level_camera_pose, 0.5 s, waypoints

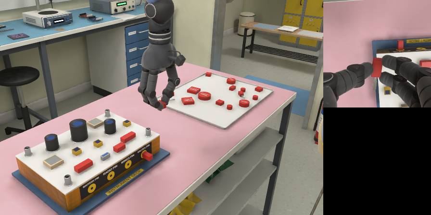R -3 419 848, 1 100 0, -74 1 -68, 10, tips 0 -17 175, 15 16 178, -15 14 178. Base. Camera 616, 0 46 89, 100 0 0
R499605462501600500426501432010t500500500i500500500m500500500 B500500500

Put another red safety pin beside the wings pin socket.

R488622434500600500437500422000t500522490i500484493m500482492
